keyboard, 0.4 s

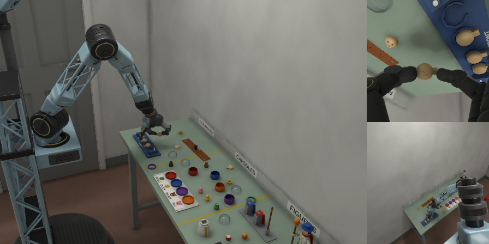R -115 1058 1809, 25 91 33, -95 17 25, 31, tips 0 -30 158, 30 109 169, 0 25 160, -30 109 169. Base. Camera 1138, 1 47 88, 100 -2 0

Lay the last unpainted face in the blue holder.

> a24 f5 s31 k9 q16 l1 x14
